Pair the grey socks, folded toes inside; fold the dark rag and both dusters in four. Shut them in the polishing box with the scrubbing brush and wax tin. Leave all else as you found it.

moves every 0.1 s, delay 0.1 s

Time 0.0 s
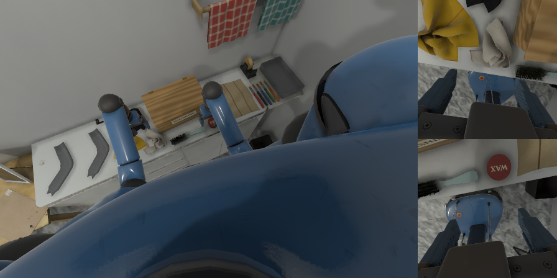C569 R505680343500600500591500542094e542647277 L416678327500600500591500541094e439642254 E476569

hold
E508498
E529494
E559489
E591483
E619477
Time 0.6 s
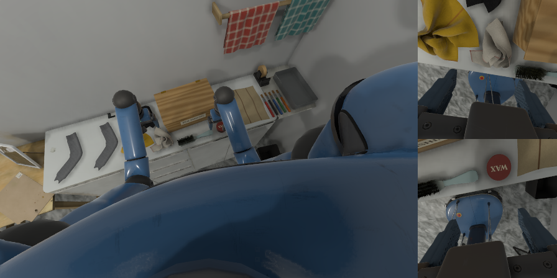C568 R522681341500600500596500527094e548647270 L431678339500600500596500527094e442642263 E484568

E639473
E649471
E649472
E638474
E617478
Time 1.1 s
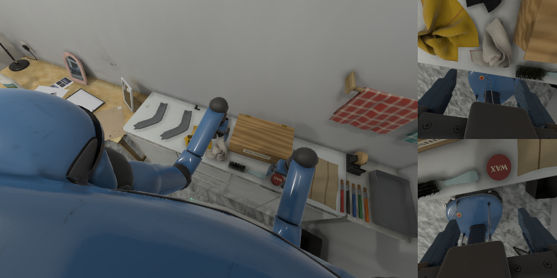C559 R590683296500600500589500454094e560650226 L522680356500600500589500453094e479645294 E528559

E588483
E553490
hold
hold
hold
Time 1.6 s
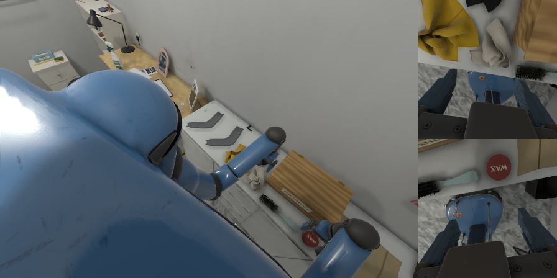C555 R607685257500600500565500424094e553651204 L567682339500600500565500424094e503646297 E550555

hold
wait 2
R501501501500498498460
R502502503500495496460
R503503505499492493460
R504504506499490490460
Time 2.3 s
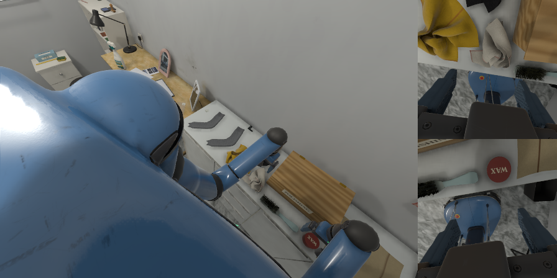C555 R608685257503600500567498426087e553651203 L568682338500600500564500423094e504646297 E550555

R504505507500488490460
R504505507500488490472
R505505507499489489500
R505505508499489489500
R504505508500488490500
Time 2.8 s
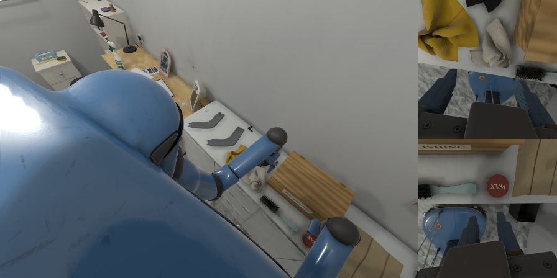C555 R611688261522598501579483442030e549652200 L568682338500600500564500423094e504646297 E550555

R504505508500488490500
R504504508500488490500
R504504507499488490500
R504505507499489490500
R504504509500489490500
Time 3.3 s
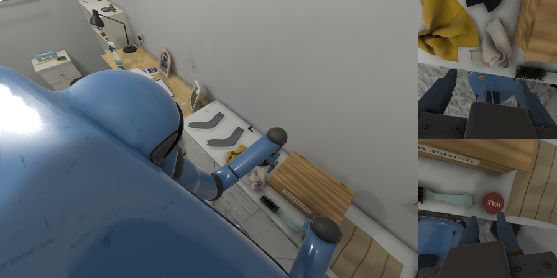C555 R613691265539592507586466461030e546652196 L568682338500600500564500423094e504646297 E550555

R504504509500488489500
R504504508500488489500
R504504508500489490500
R504504508499488490500
R503504509499488490500
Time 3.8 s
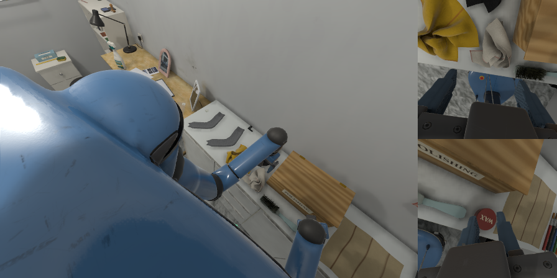C555 R615693270554582517584449480030e543651191 L568682338500600500564500423094e504646297 E550555

R503504509500489490500
R503504509500489490500
R503504508500488490500
R503503508500488489500
R503504508499488489500
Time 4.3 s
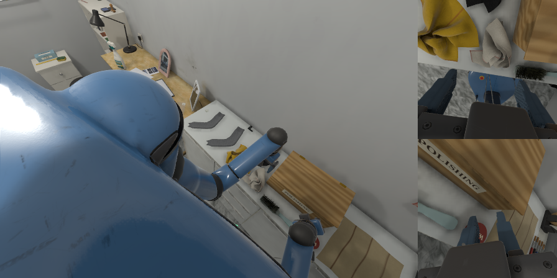C555 R617696275564571529575433499030e541651188 L568682338500600500564500423094e504646297 E550555

R502504509499488490500
R503504509500489490500
R503503509500489490500
R502503509499488490500
R501504509499488490500
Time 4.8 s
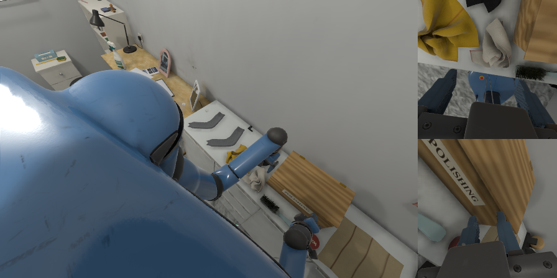C555 R619698280569558543558420515030e540651185 L568682338500600500564500423094e504646297 E550555

R502504509500488490500
R502504508500488490500
R501503508500489490500
R501503507500492492500
R501502505500494494500
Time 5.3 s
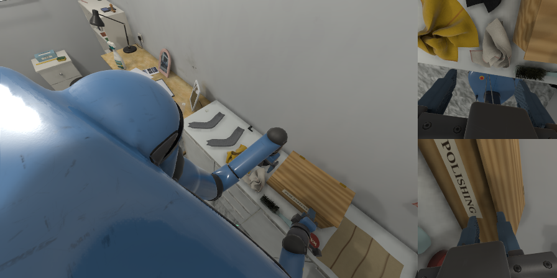C555 R620700285568546558537411526030e539651186 L568682338500600500564500423094e504646297 E550555

hold
hold
hold
hold
R502498502
R505497504499499500500
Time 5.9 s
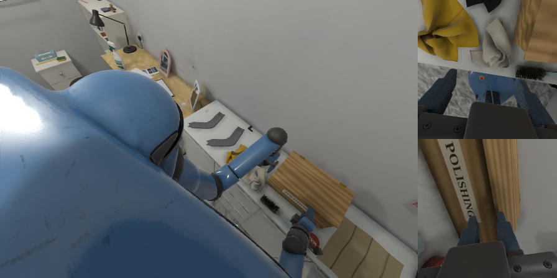C555 R620701286567542562531409528030e540651186 L568682338500600500564500423094e504646297 E550555

R508496507
R509495509500499500500
R508496509
R507497507
R506498506
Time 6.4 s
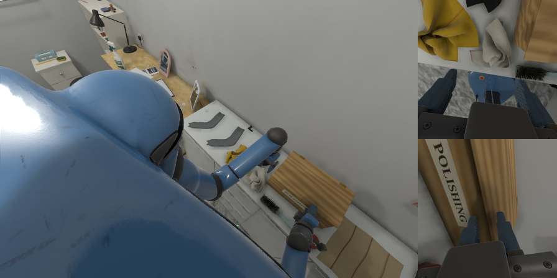C555 R624699290566542562531409529030e542651190 L568682338500600500564500423094e504646297 E550555

R504499504
R503499503
R502500502
R501500501
hold
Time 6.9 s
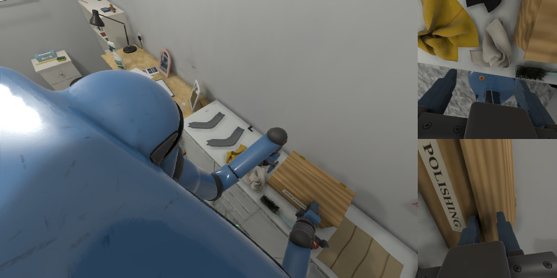C555 R626698292566542562531409529030e543652193 L568682338500600500564500423094e504646297 E550555

hold
R500498499500499500500
R500496499
R500494500
R500492500
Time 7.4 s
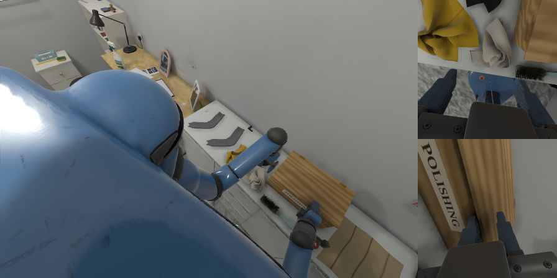C555 R626697292565542563530409530030e543652192 L568682338500600500564500423094e504646297 E550555

R500490500
R501487501
R502486502
R503485503
R504483505
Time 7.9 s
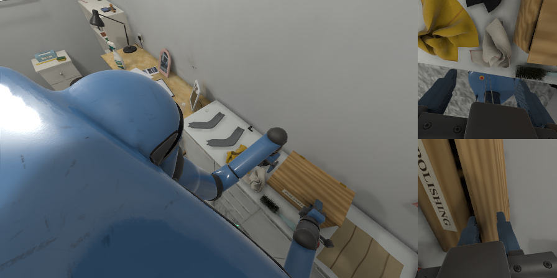C555 R627691292565543563531410530031e543651192 L568682338500600500564500423094e504646297 E550555

R506480506
R507476507500500501500
R507475507499500502500
R507474507497500502500
R508474508497500503500
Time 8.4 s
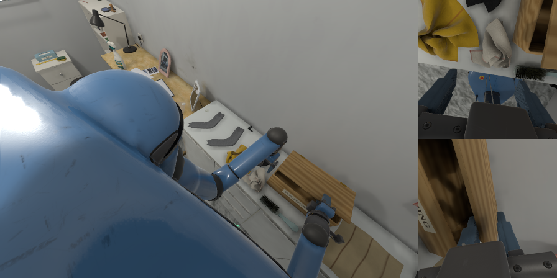C555 R630679296564545562532411531031e544652194 L568682338500600500564500423094e504646297 E550555

R510474509497500504500
R511475510496500504500
R512476511495500504500
R512477512496500504500
R513478513496500504500
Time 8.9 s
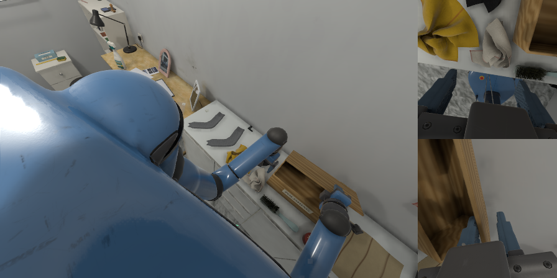C555 R636665301561554558539416538031e552651204 L568682338500600500564500423094e504646297 E550555

R514479514495500505500
R515481515495500505500
R515482515496500504500
R516483516496500504500
R517484516496500504500
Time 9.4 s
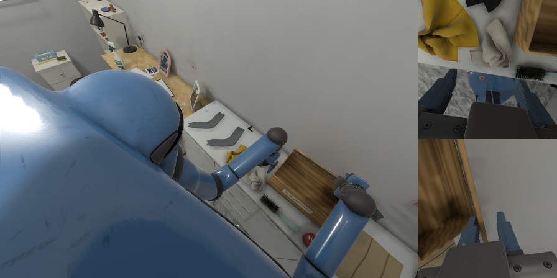C555 R644655309555564554546423544031e563648218 L568682338500600500564500423094e504646297 E550555

R518486517496500504500
R518488517496500504500
R517490517496500504500
R517491516497500504500
R517492516497500504500
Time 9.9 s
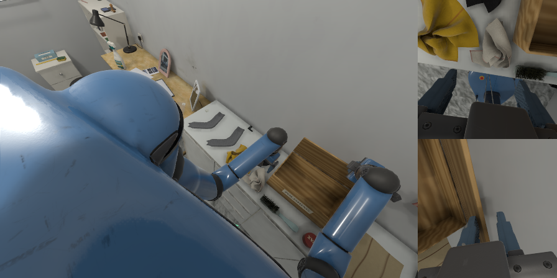C555 R653648318550572548552431550031e576639233 L568682338500600500564500423094e504646297 E550555

R516494515497500503500
R513496512497500502500
R508497508498500502500
R504498504
hold
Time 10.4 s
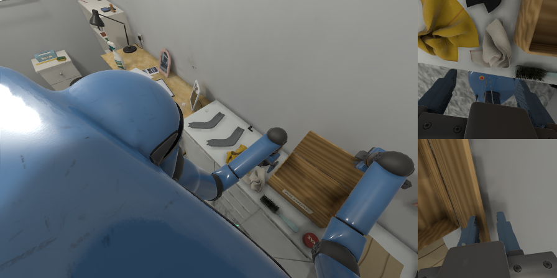C555 R660646325546577545555436553031e585630242 L568682338500600500564500423094e504646297 E550555

hold
hold
hold
R501500501
R502500502
R503500503499500500500
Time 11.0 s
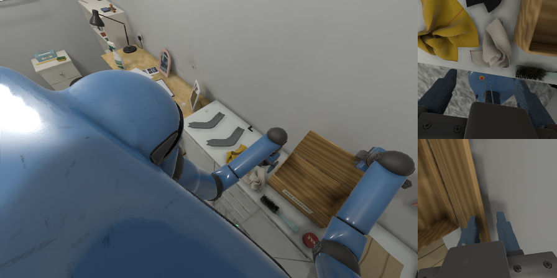C555 R661646325546577545555436553030e585630242 L568682338500600500564500423094e504646297 E550555

R503501503499500501500
R503501503
R504501503499501501500
R504501504
R504500504499500501500
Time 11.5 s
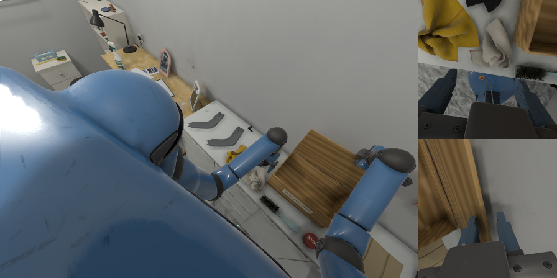C555 R662647327545578543556437554030e587627244 L568682338500600500564500423094e504646297 E550555

R504501503
R504501503
R503501503499500501500
R503500503
R504500504499500501500
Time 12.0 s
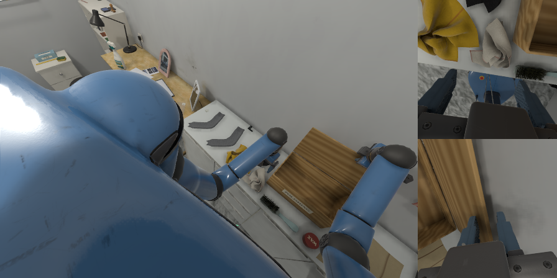C555 R665647329544579542557439555030e589624246 L568682338500600500564500423094e504646297 E550555

R504500504
R504500504
R503501503499500501500
R503500503
R504500503
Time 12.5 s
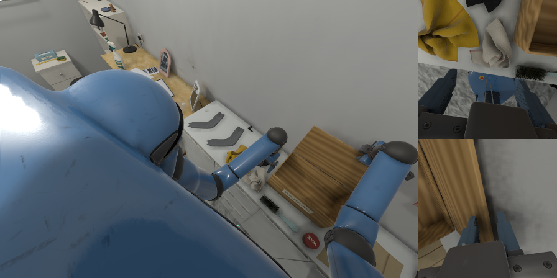C555 R667648331543581541558441556030e591621249 L568682338500600500564500423094e504646297 E550555

R504501503
R503501503499500501500
R502500503
R502499502
hold
